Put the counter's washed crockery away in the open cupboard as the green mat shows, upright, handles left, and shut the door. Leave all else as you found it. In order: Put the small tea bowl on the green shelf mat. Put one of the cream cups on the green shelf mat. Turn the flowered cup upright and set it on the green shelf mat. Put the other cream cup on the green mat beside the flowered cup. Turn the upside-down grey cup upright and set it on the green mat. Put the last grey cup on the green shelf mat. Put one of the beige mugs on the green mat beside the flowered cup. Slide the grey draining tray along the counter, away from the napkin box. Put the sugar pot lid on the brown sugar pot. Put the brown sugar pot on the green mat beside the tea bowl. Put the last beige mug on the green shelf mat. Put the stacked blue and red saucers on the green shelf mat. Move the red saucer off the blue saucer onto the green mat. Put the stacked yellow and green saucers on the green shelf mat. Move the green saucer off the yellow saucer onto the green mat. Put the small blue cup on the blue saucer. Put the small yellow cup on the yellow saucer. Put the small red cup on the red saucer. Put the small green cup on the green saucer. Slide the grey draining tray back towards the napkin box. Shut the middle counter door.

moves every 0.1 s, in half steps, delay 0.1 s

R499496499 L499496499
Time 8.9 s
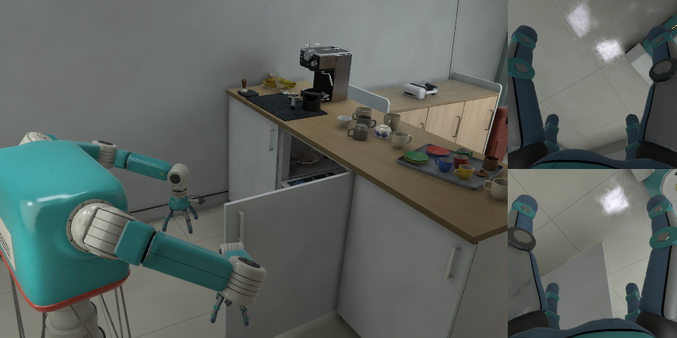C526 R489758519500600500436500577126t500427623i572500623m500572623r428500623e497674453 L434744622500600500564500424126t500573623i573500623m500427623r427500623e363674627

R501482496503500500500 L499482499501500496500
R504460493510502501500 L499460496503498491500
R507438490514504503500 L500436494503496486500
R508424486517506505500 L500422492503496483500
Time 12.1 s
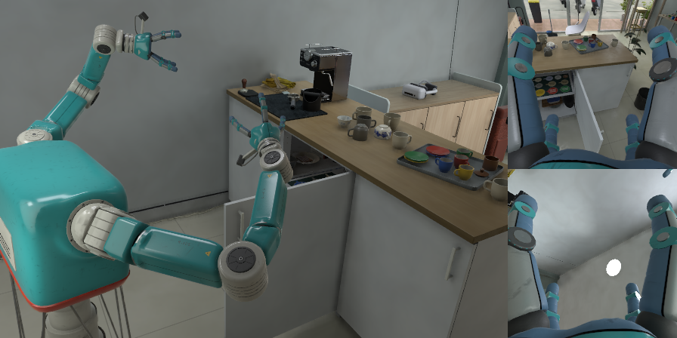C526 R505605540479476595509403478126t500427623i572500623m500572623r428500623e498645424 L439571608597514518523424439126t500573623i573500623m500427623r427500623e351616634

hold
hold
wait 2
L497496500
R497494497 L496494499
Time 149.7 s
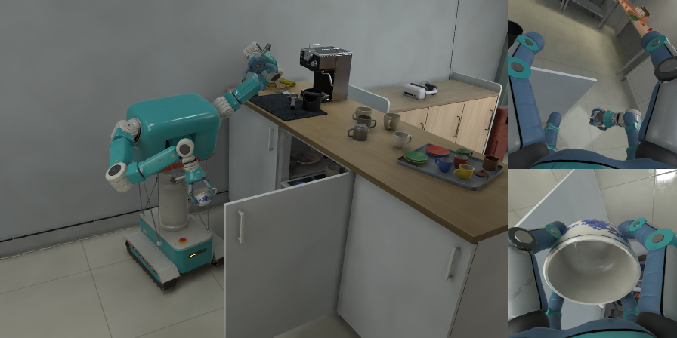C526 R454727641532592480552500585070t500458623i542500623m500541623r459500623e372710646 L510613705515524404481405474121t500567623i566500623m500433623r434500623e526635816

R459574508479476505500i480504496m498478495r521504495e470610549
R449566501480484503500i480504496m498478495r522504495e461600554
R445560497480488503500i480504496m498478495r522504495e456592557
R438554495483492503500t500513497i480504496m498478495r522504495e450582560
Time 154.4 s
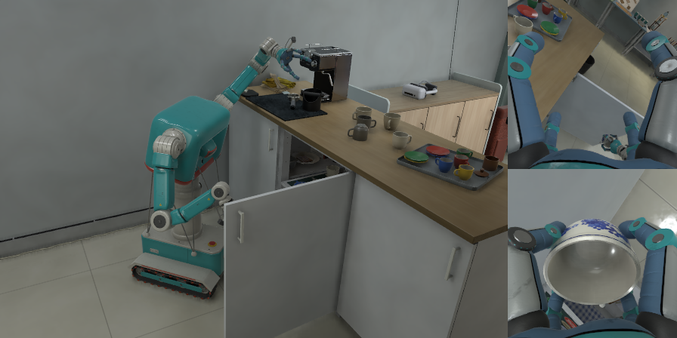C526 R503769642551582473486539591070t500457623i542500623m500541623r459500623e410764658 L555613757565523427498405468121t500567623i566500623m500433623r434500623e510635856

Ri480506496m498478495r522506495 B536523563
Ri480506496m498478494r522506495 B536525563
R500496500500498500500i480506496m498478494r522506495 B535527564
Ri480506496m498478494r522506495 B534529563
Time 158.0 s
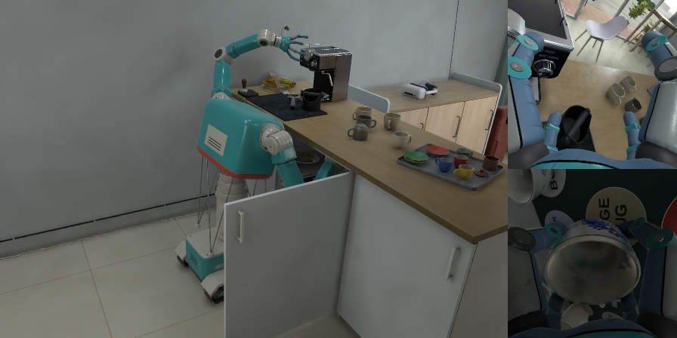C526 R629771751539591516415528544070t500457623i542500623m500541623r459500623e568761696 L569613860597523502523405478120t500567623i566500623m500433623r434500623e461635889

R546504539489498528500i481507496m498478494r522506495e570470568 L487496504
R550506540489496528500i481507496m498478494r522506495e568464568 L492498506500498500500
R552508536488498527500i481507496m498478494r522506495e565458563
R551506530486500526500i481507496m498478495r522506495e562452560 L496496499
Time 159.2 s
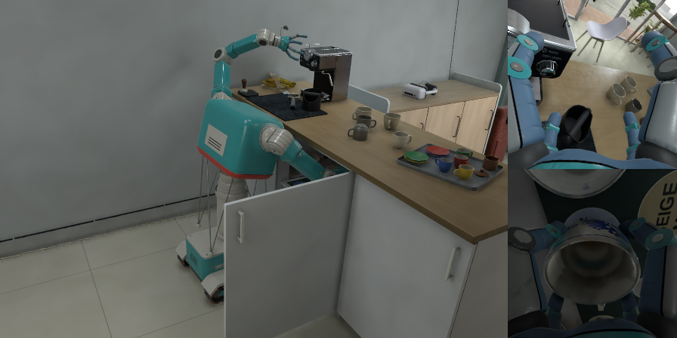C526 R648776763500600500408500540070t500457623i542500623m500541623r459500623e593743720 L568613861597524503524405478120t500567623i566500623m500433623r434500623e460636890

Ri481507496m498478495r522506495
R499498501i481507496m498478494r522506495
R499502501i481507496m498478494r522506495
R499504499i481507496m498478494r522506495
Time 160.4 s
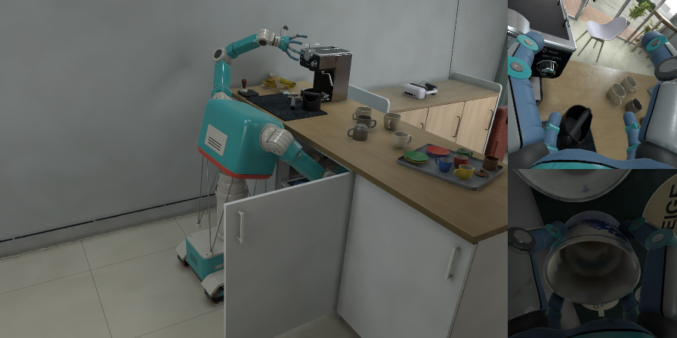C526 R648780763500600500408500540070t500457623i542500623m500541623r459500623e592744720 L568613861597524503524405478120t500567623i566500623m500433623r434500623e460636890

R499504499i481507496m498478495r522506495
R499496499i481507496m498479495r522506495
Rt500511498i481507496m498479495r522506495
Ri481508496m498479495r522506495
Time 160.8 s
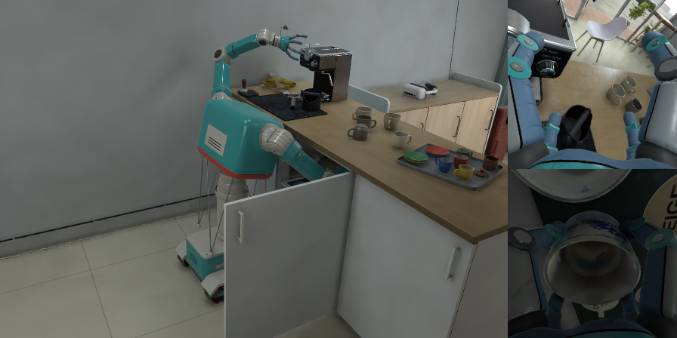C526 R648780763500600500408500540070t500457623i542500623m500541623r459500623e592744720 L568613861597524503524405478120t500567623i566500623m500433623r434500623e460636890

Ri481508496m498479495r522505495
Ri481508496m498478494r521505495
Ri481508496m498478494r522505495
Rt500508499i486503498m498484497r515503498
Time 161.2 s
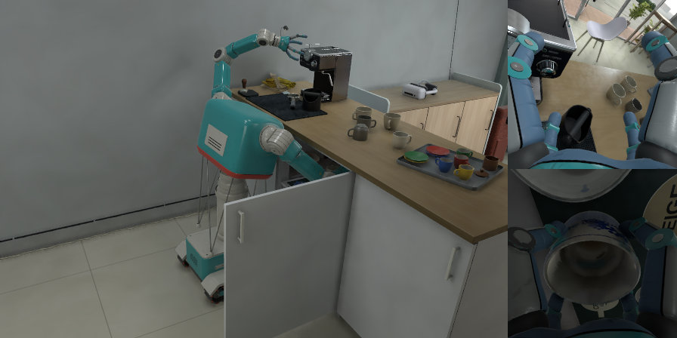C526 R648780763500600500408500540070t500457623i542500623m500541623r459500623e592744720 L568613861597524503524405478120t500567623i566500623m500433623r434500623e460636890

Rt500502500i496502500m499495500r505501500
Rt500499500i501500500m500501500r499500500
Rt500498500i502500500m500502500r498500500
Rt500497500i503500500m500503500r497500500
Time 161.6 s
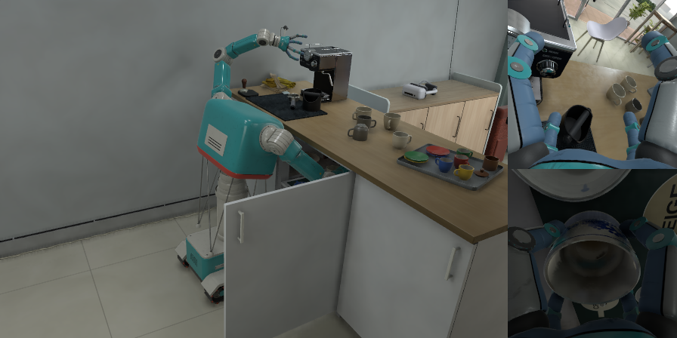C526 R648780763500600500408500540073t500456623i544500623m500542623r457500624e592744720 L568613861597523503524405478120t500567623i566500623m500433623r434500623e460636890

Rt500496500i504500500m500505500r495500500
Rt500490500i511500500m500512500r489500500
Rt500492500i509500500
hold
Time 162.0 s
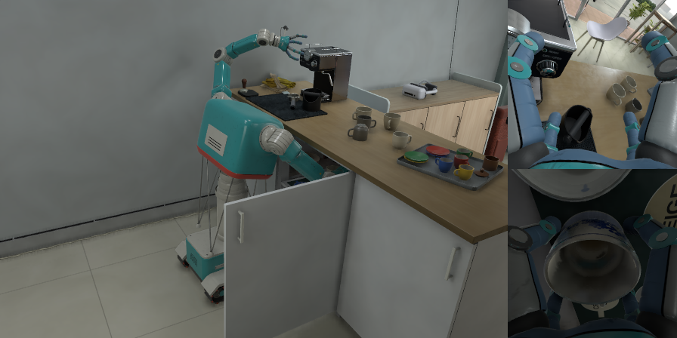C526 R648780763500600500408500540087t500449623i551500623m500550624r450500624e592744720 L568613861597523503524405478120t500567623i566500623m500433623r434500623e460636890

hold
hold
hold
R500496500501500499500
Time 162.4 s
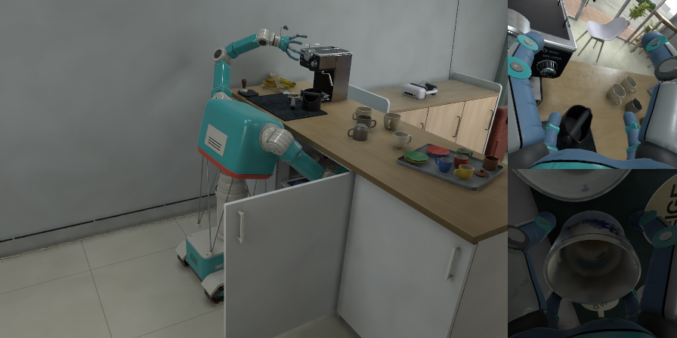C526 R648780763500600500408500540095t500446623i554500623m500555623r446500624e592744720 L568613861597523503524405478120t500567623i566500623m500433623r434500623e460636890

R499494499504500493500
R497492497507500484500
R496490496511500477500
R496486499515500473500
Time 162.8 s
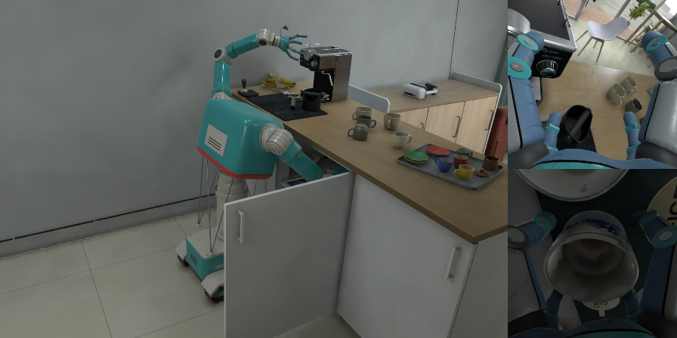C526 R648779763508600504408506540096t500446623i555500623m500555623r446500624e591746718 L568613861597524503524405478120t500567623i566500623m500433623r434500623e460636890

R494482497516500471500
R493480496516500469500
R489478495516500469500
R483476492516500471500
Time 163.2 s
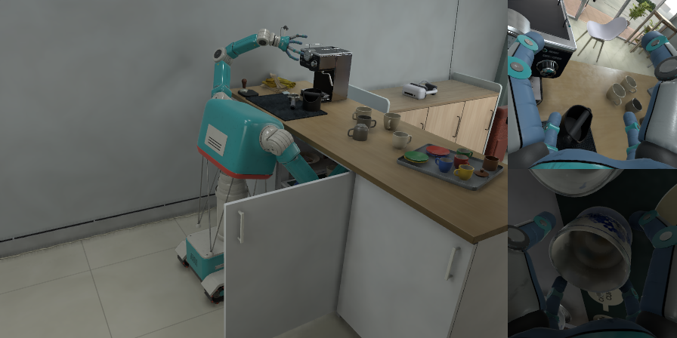C526 R647776763530594515411521541096t500446623i555500623m500555623r446500624e584752710 L568613861597524503524405478120t500567623i566500623m500433623r434500623e460636890

R471476486515500473500
R457478478512500476500e443532459
R442480471510500481500e436530457
R430484466507500487500e436526454
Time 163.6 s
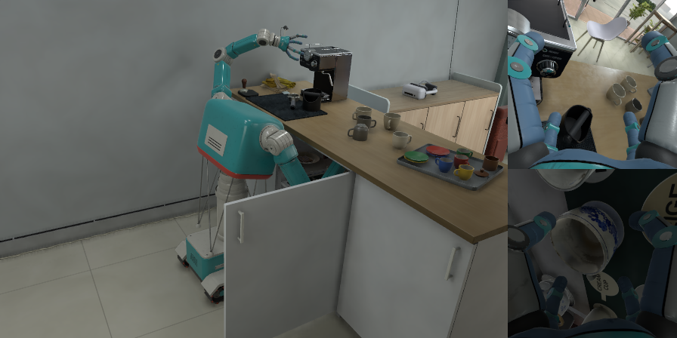C526 R640771760547585524417533544096t500446623i555500623m500555623r446500624e573759701 L568613861597524503524405478120t500567623i566500623m500433623r434500623e460636890

R424488466503500491500e437520456
R426494467498500493500e441516463
R437494476e451510470
R453498482497502497500
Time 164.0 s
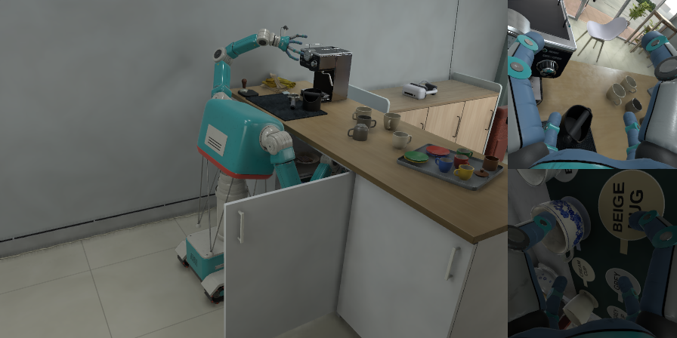C526 R625769753553581525419538545096t500446623i555500623m500555623r446500624e560764692 L568613861597523503524405478120t500567623i566500623m500433623r434500623e460636890

R473498491
hold
hold
hold
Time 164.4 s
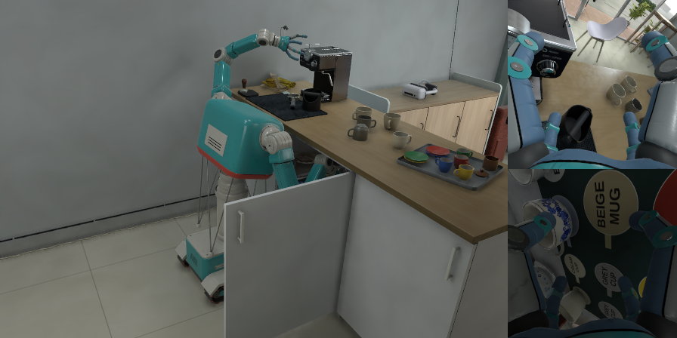C526 R620769751554581524420539545096t500446623i555500623m500555623r446500624e555764689 L568613861597524503524405478120t500567623i566500623m500433623r434500623e460636890

hold
B495500499
B486500498
B477500497
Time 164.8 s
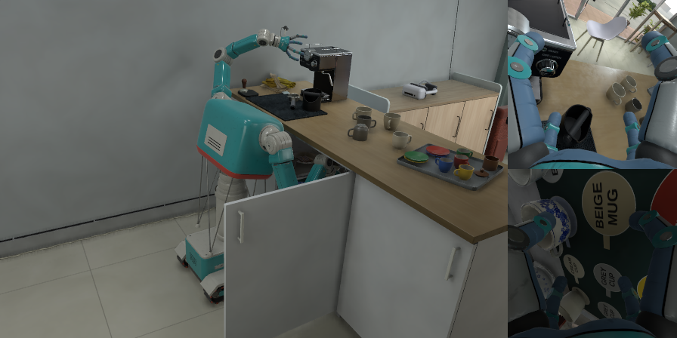C526 R619769750553581524420539546096t500446623i555500623m500555623r446500624e554764688 L568614860597524503524405478120t500567623i566500623m500433623r434500623e460636889

B469499499
B461499500
B454499498
B447499495
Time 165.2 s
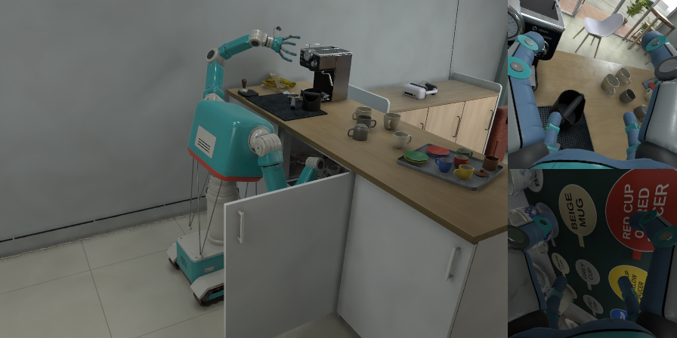C526 R604769739554581523421539547096t500446623i555500623m500555623r446500624e537764678 L554613850597524501523405478120t500567623i566500623m500433623r434500623e446636880

B441499493
B436499492
B432499490
B430499488
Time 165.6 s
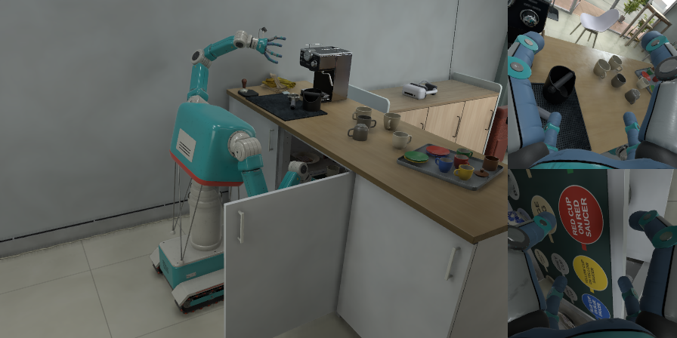C526 R584769725554581522421539548096t500446623i555500623m500555623r446500624e519764667 L535613837597524500523405478120t500567623i566500623m500433623r434500623e431636871

B430499487
B430499486
B431499486
B434499485
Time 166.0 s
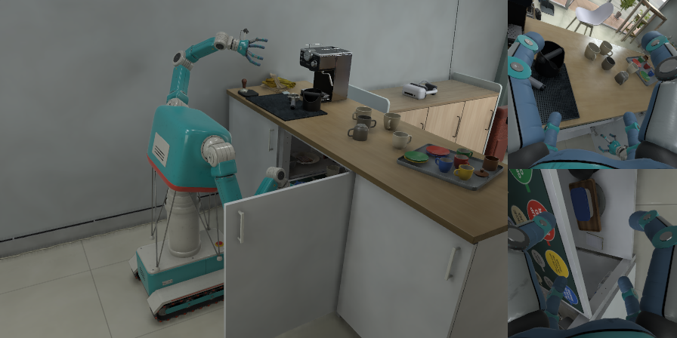C526 R557769707555581521423539550096t500446623i555500623m500555623r446500624e491764651 L511613820597524498522405477120t500567623i566500623m500433623r434500623e407636856

B439499486
B444499486
B449499486
B456499486
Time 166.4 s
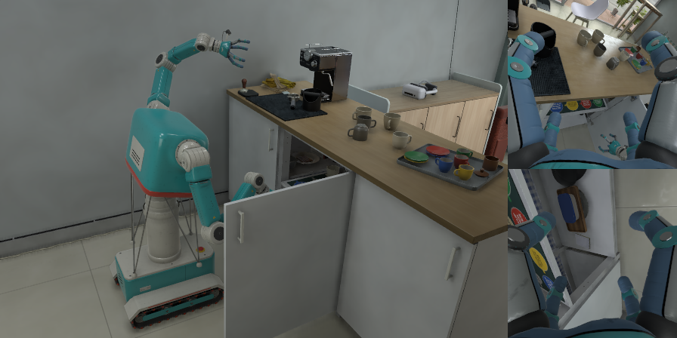C526 R534769693555581520424539551096t500446623i555500623m500555623r446500624e466764637 L489613806597523496522405477120t500567623i566500623m500433623r434500623e386636844

B465499486
R501498501 B473499486
B482499486
B491498488
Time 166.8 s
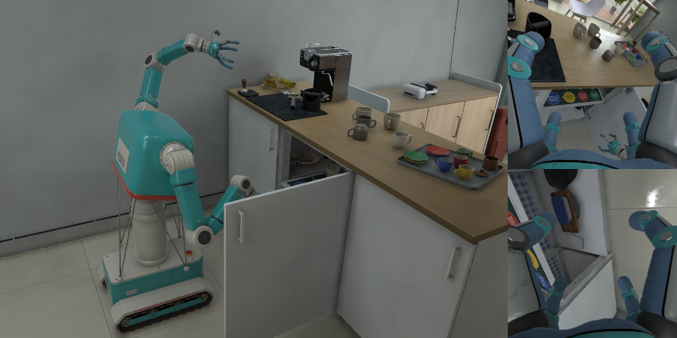C526 R521769685555581519424539552096t500446623i555500623m500555623r446500624e451764629 L478613799597523495522405476120t500567623i566500623m500433623r434500623e374636837

hold
hold
hold
hold
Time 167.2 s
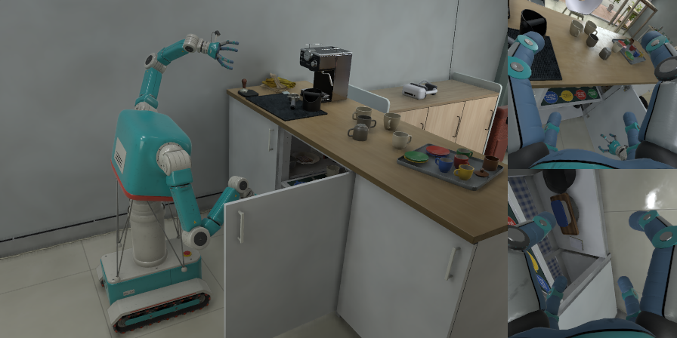C526 R519769682556581518425539553096t500446623i555500623m500555623r446500624e448764627 L478613797597524493521405476120t500567623i566500623m500433623r434500623e374636836

hold
hold
hold
B500500500
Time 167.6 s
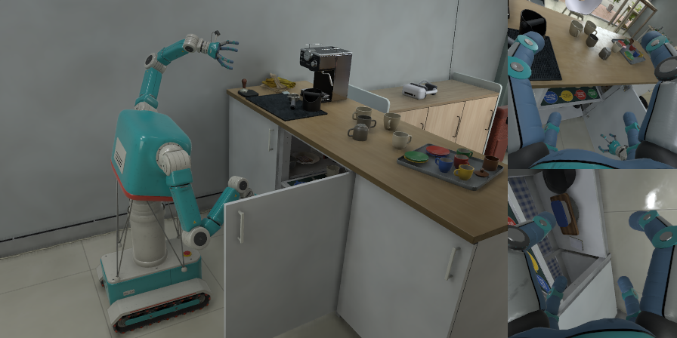C526 R519769682556581518425539553096t500446623i555500623m500555623r446500624e448764627 L478613797597523493521405476120t500567623i566500623m500433623r434500623e374636836

hold
R502496507501500501500
R503496517506502503500e516496504
R508496527507502504500e527492504
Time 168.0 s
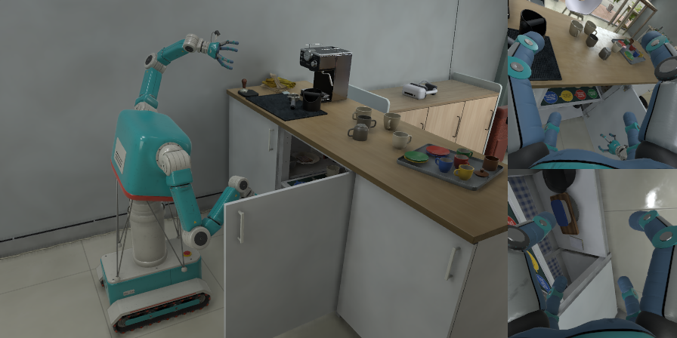C526 R520769683555581519425538554096t500446623i555500623m500555623r446500624e448764627 L478613797597523493521405476120t500567623i566500623m500433623r434500623e374636836

R510494535509504506500e538490506
R512494545511506508500e545486511
R514492549513506513500e554482513
R515490553512508514500e563476516
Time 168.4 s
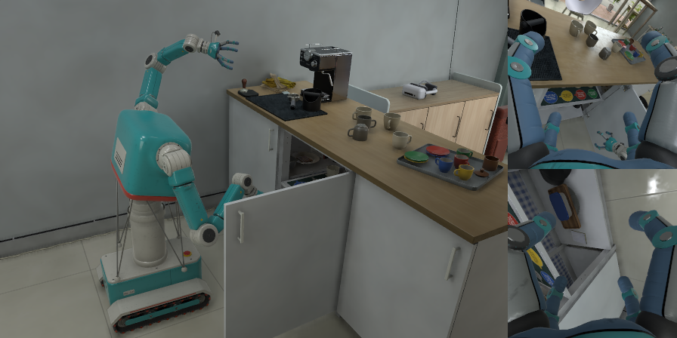C526 R522768691552582523425530559096t500446623i555500623m500555623r446500624e456762629 L478613797597523493521405476120t500567623i566500623m500433623r434500623e374636836

R518488556513512515500e570470517
R521486556512516517500e575462520
R524482553510520518500e578456523
R528478549507526518500e581446523
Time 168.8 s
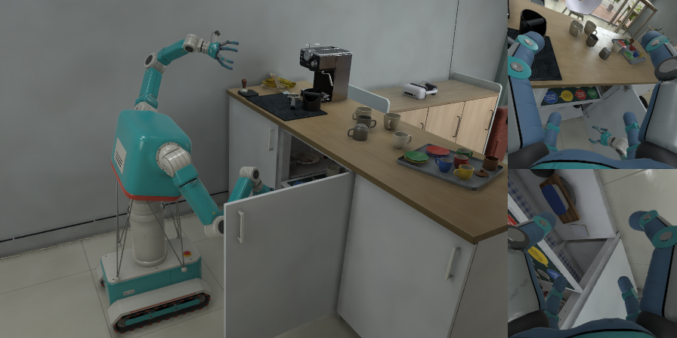C526 R526766703544586526429516568096t500446623i555500623m500555623r446500624e470756633 L478613797597524493521405476120t500567623i566500623m500433623r434500623e374636836

R532474542506532517500e581436523
R537468533506538517500e578426523
R544460523505544515500e575418523
R551452513503550514500e571410521
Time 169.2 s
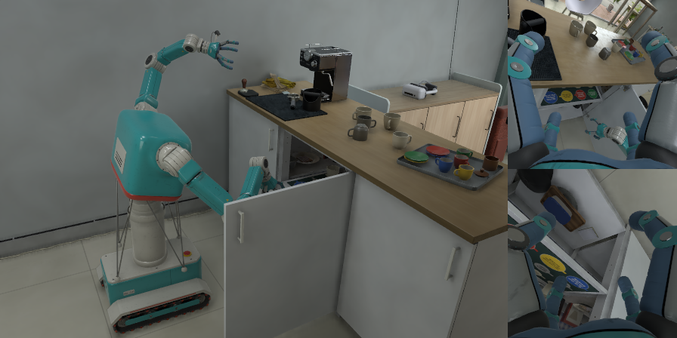C526 R534761712538590519447504585096t500446623i555500623m500555623r446500624e488742638 L478613796597523493521405476120t500567623i566500623m500433623r434500623e374635836

R557444502504558513500e567402520
R561432492504566510500e558398517
R563422481506572506500e548392513
R566410472509578503500e538388509
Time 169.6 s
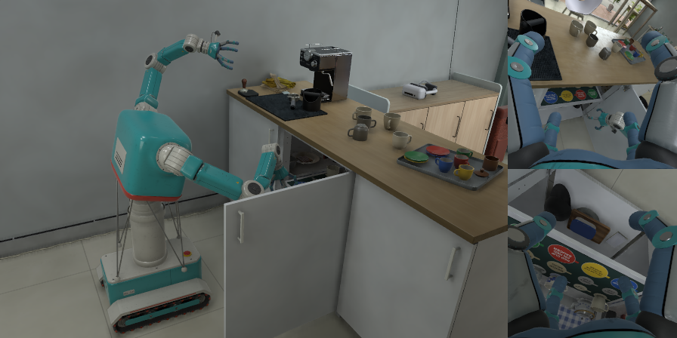C526 R546749711536593505489499599096t500446623i555500623m500555623r446500624e502722642 L478613797597524493521405476120t500567623i566500623m500433623r434500623e374636836

R564400462513582501500e528388502
R561390454516584498500e520390500
R556384448518586495500e511392494
R549380444523586494500e504396493
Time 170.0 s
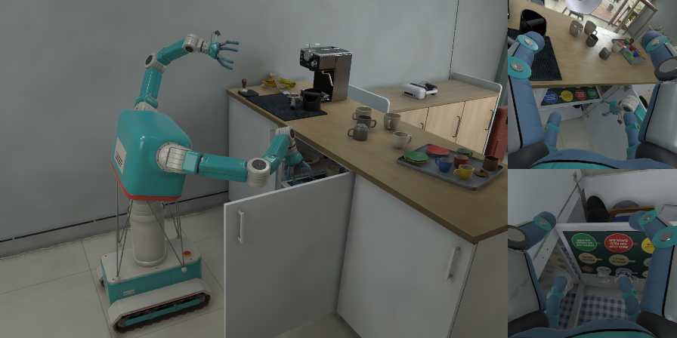C526 R560727702535593492548489587096t500446623i555500623m500555623r446500624e509697644 L478613797597523493521405476120t500567623i566500623m500433623r434500623e374636836

R541378440527586492500e494402483
R533378437528582494500e490408485
R523384436528578494500e486416480
R517390436531576494500e483424480
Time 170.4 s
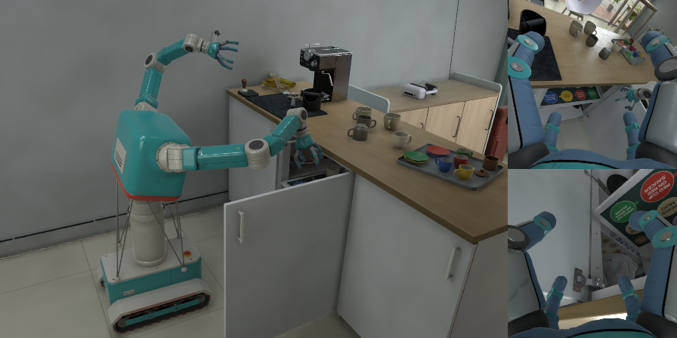C526 R568702689533594489588474539096t500446623i555500623m500555623r446500624e508676641 L478613796597523493521405476120t500567623i566500623m500433623r434500623e374635836

R510396438531570494500e481432479
R503404442530562495500e478444476
R500414445528556497500e478450479
R498426451527550498500e480460481
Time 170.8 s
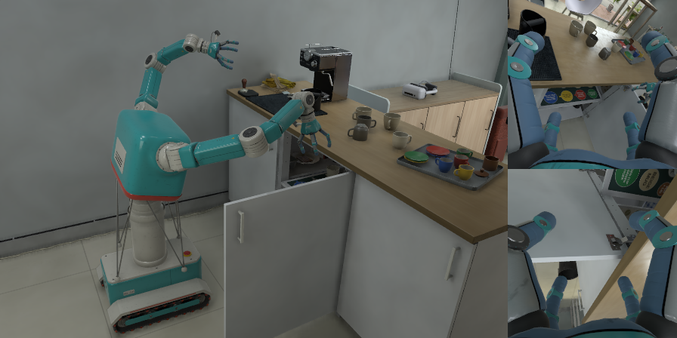C526 R570681677532595495593467485096t500446623i555500623m500555623r446500624e504661636 L478613796597523493521405476120t500567623i566500623m500433623r434500623e374635836

R496438458524542498500e483468483
R495446465521534498500e484474485
R494460472517528500500e488482489
R497472480511520500500e491486492
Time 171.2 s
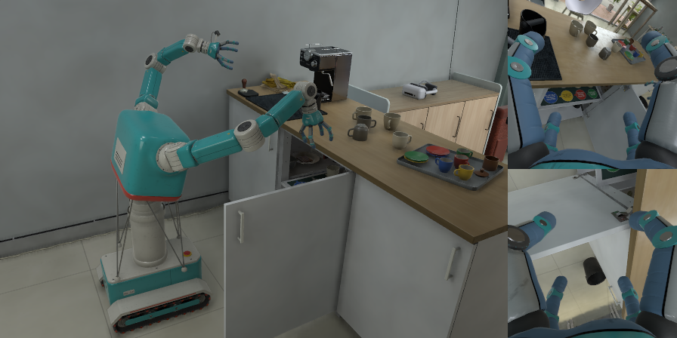C526 R570669668532595502584472454096t500446623i555500623m500555623r446500624e500654633 L478613797597523493521405476120t500567623i566500623m500433623r434500623e374636836

R497482489506510500500
R497490494
R499496499500500500500
hold
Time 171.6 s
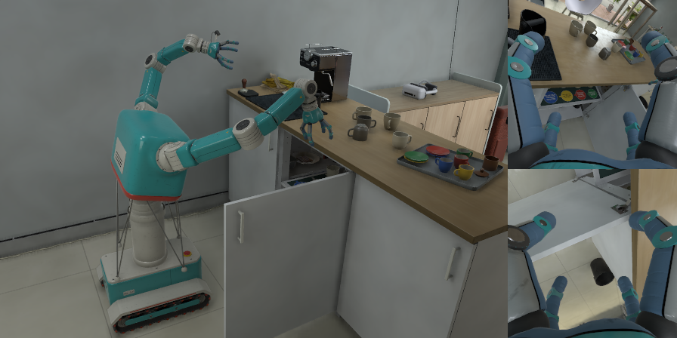C526 R570666666532595503581474447096t500446623i555500623m500555623r446500624e499652631 L479613797597524493521405476120t500567623i566500623m500433623r434500623e374636836

hold
hold
B504500500
B512500500
B521500500
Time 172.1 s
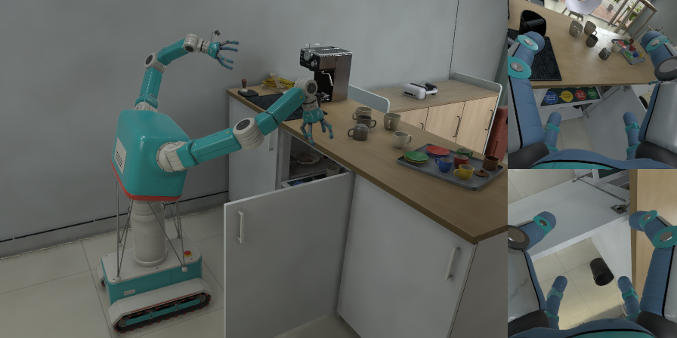C526 R570665666532595503581474447096t500446623i555500623m500555623r446500624e499652632 L479613797597523493521405476120t500567623i566500623m500433623r434500623e375635837

B530500500
B539500502
B546500502
B553500502
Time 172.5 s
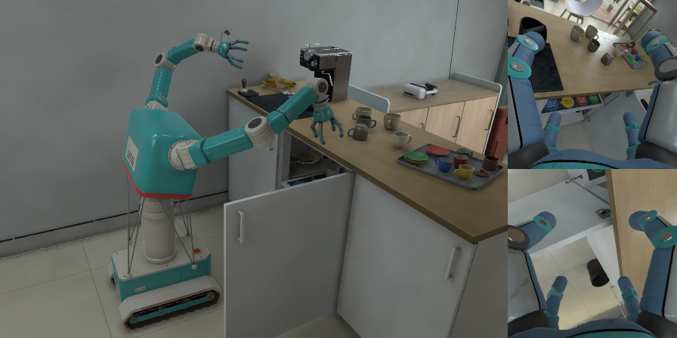C526 R583665672532595503580474446096t500446623i555500623m500555623r446500624e510652637 L493613803597523493521405476120t500567623i566500623m500433623r434500623e387635842

B559500502
B564500501
B567500501
B569500501
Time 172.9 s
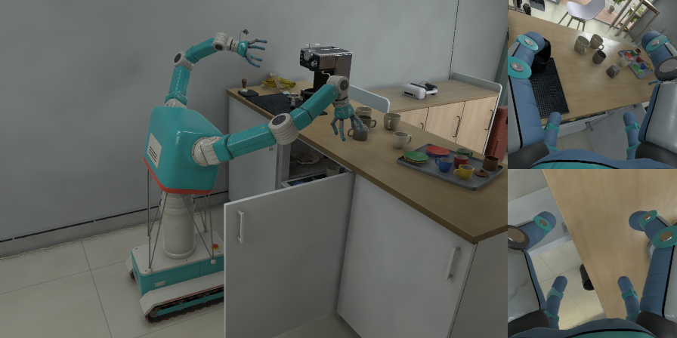C526 R607666683532595503580474446096t500446623i555500623m500555623r446500624e533652647 L516613814597524493521405476120t500567623i566500623m500433623r434500623e409636853

B570500500
B570500500
B568500500
B565500500
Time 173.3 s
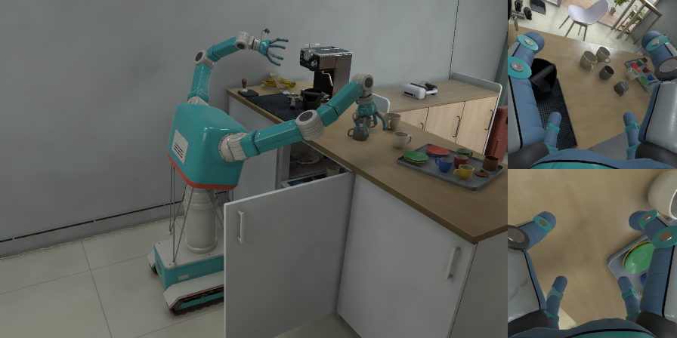C526 R634666696532595503580474446096t500446623i555500623m500555623r446500624e559652660 L543613827597524493521405476120t500567623i566500623m500433623r434500623e436636866

B560500499
B554500499
B548500499
B540500500
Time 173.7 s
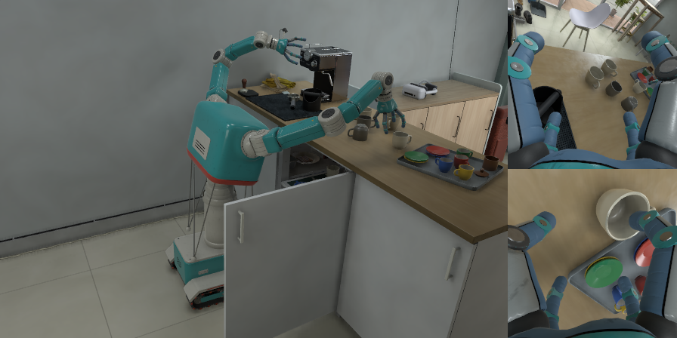C526 R656666707532595503580474446096t500446623i555500623m500555623r446500624e583652671 L566613838597524492521405476120t500567623i566500623m500433623r434500623e460635877

B531500500
B522500500
B513500500
hold
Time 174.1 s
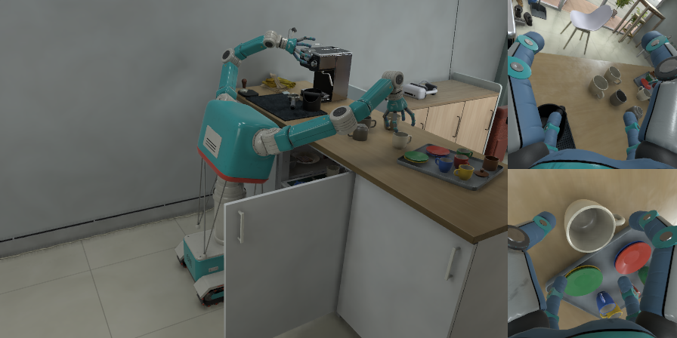C526 R667666712532595503580474446096t500446623i555500623m500555623r446500624e595652677 L577613843597524492521405476120t500567623i566500623m500433623r434500623e472635883

hold
hold
hold
hold
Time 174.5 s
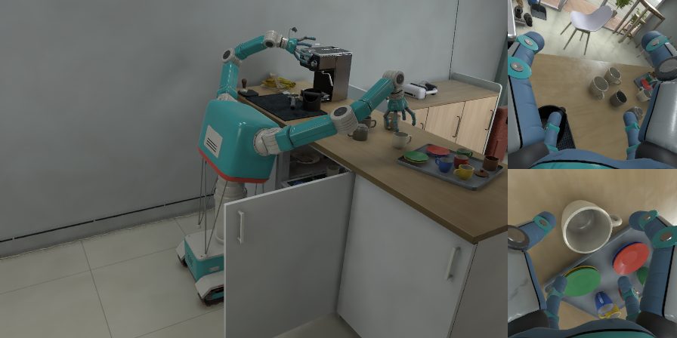C526 R667666712532595503580474446096t500446623i555500623m500555623r446500624e597652678 L577613843597523492521405476120t500567623i566500623m500433623r434500623e473635884

hold
R501506501500500503500t500503500i498500500m500498500r501500500
R506520503500500506500t500504500i497500500m500497500r502500500
R510530504499500507500t500509500i489500500m500490500r510500500
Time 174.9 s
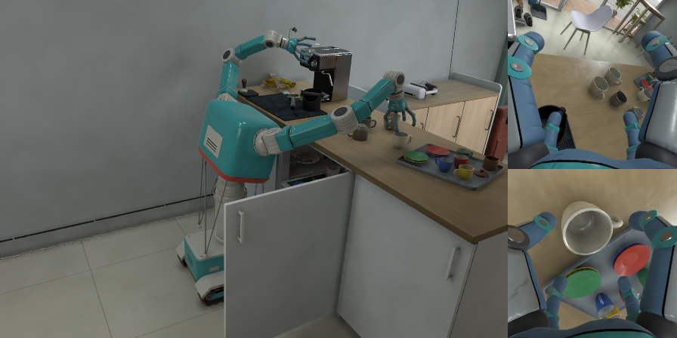C526 R668667713531595503581475446094t500447623i554500623m500554623r446500624e597652679 L577613843597523493521405476120t500567623i566500623m500433623r434500623e473635884

R509532503499498507500t500501500i498500500m500498500r501500500
R506534503499498510500t500506500i490500500m500491500r509500500
R504536501499500510500t500497500i503500500m500502500r498500500
R501534501500500508500
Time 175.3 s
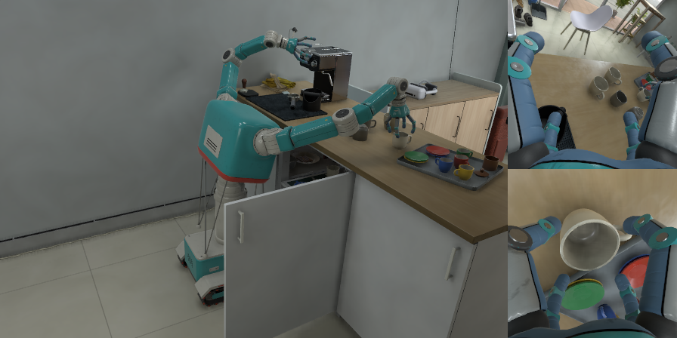C526 R670675713524597502583480447082t500453623i547500623m500548624r452500624e599655681 L577613843597524493521405476120t500567623i566500623m500433623r434500623e473636884

R500530500500500508500
R499528499500500508500
R500528500499500507500
R500522500500500506500
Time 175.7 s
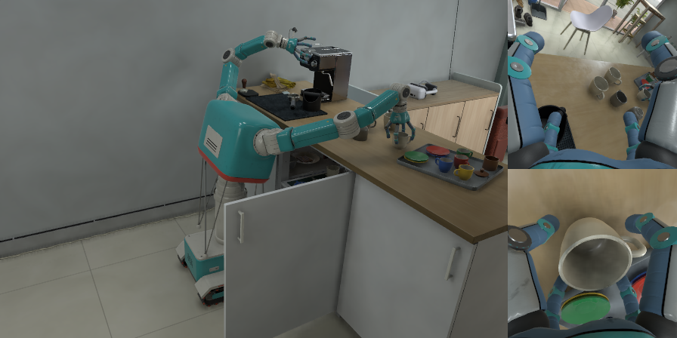C526 R670683713518598502584486447088t500449623i551500623m500550624r449500624e600658682 L577613843597524492521405476120t500567623i566500623m500433623r434500623e473635884

R499516499
R499506499500500503500
hold
hold
